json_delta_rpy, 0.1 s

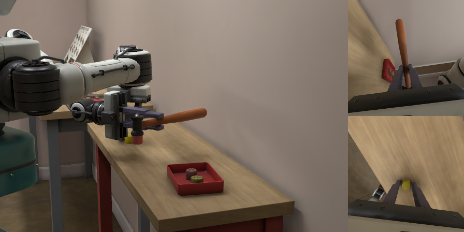R 563 9 15, 0 0 -100, 39 -92 0, 42. L 440 -217 125, 12 -99 0, 0 0 100, 21. Base. Camera -563 -1092 442, 76 62 -22, 63 -77 0

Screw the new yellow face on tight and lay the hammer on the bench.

{"right": {"position": {"x": 0.1, "y": 0.0, "z": 0.8}, "grip": 0.00}, "left": {"grip": 0.00}}
